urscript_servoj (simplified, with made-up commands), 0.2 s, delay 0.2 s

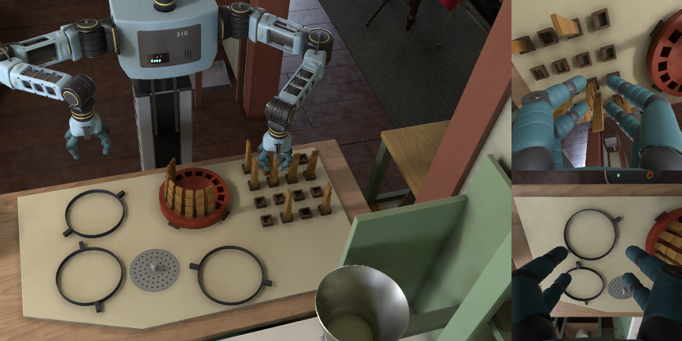R joints 101 74 -87 121 -80 100 138, 393 -291 1139, 0 0 -100, 0 100 0, 65, tips 19 -40 131, 19 40 131, -19 41 131, -19 -40 131. L joints 94 51 -94 96 -88 89 -62, 501 238 1062, 0 1 -100, -29 -96 -1, 22, tips 19 19 131, 19 -19 131, -19 -19 131, -19 19 131. Torso joints 791. Base. Camera 1637 -260 2455, -61 24 -76, 28 96 7
right: servoj([1.7643, 1.2994, -1.5109, 2.1152, -1.3969, 1.7524, 2.4039])
right: rq_move(108)
right: set_thumb([0.019, -0.040, 0.131])
right: set_index([0.019, 0.040, 0.131])
right: set_middle([-0.019, 0.041, 0.131])
right: set_ring([-0.019, -0.040, 0.131])
left: servoj([1.6385, 0.8948, -1.6467, 1.6819, -1.5355, 1.5478, -1.0752])
left: rq_move(205)
left: set_thumb([0.019, 0.019, 0.131])
left: set_index([0.019, -0.019, 0.131])
left: set_middle([-0.019, -0.019, 0.131])
left: set_ring([-0.019, 0.019, 0.131])
set_torso([0.791])
set_base([0.000, 0.000, 0.0000])

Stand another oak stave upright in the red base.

right: servoj([1.7660, 1.2980, -1.5098, 2.1135, -1.3954, 1.7553, 2.4040])
right: rq_move(109)
right: set_middle([-0.019, 0.040, 0.131])
left: servoj([1.6269, 0.9401, -1.6447, 1.3464, -1.5358, 1.5512, -1.2642])
left: rq_move(206)
left: set_index([0.019, -0.020, 0.131])
set_torso([0.790])
set_base([0.000, 0.000, -0.0001])
